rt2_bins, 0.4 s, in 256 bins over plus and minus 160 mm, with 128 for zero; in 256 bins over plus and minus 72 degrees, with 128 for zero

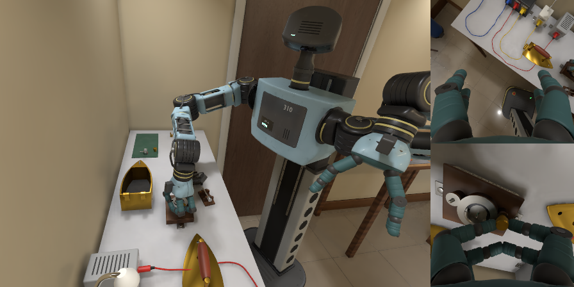R 491 -5 39, 12 1 -99, -7 100 0, 11, tips 19 -13 109, 19 14 109, -19 5 105, -19 -5 105. L 316 376 317, 42 8 -90, 27 -96 4, 112, tips 19 66 131, 19 -66 131, -19 -66 131, -19 66 131. Base. Camera 720 496 583, -51 -73 -46, -84 53 10

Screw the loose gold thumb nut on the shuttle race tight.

0 120 117 128 128 128 42 255 128 127 128 128 129 129 128 129 128 128 127 129 128 128 128 128 128 128 0 128 128 128 128 128 128 128 128 128 128 128 128 128 128 128
